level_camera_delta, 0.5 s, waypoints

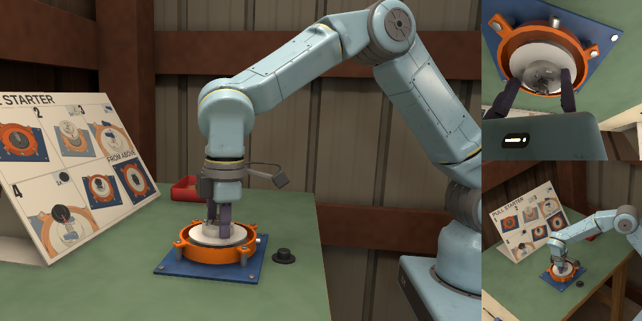R -22 222 576, 0 100 0, 33 0 -94, 70. Base. Camera 275, 0 18 98, 100 -3 0

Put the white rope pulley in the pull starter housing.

R489462546500508500473 B500500500
